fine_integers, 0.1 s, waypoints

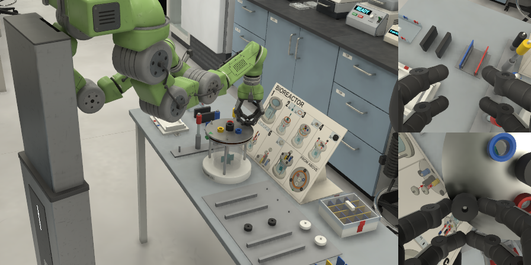R 615 -21 190, 0 0 -100, -78 63 0, 21, tips 18 -18 147, 18 20 147, -18 8 142, -18 -6 142. L 535 225 247, 64 17 -75, 25 -97 0, 32, tips 18 24 147, 18 -24 147, -18 -25 147, -18 24 147. Base. Camera -481 -1223 1033, 51 71 -49, 82 -57 3
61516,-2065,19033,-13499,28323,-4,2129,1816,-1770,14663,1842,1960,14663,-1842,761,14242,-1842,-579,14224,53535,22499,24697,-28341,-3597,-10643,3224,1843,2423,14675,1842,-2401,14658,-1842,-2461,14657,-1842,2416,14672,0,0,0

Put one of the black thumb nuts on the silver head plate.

61963,-2727,19052,-5981,30813,-24,667,1816,-370,14163,1842,-41,13963,-1842,161,14042,-1842,21,14024,53448,22457,24710,-28407,-3506,-10651,3231,1843,2422,14680,1842,-2418,14731,-1842,-2473,14564,-1842,2406,14677,19,24,-4
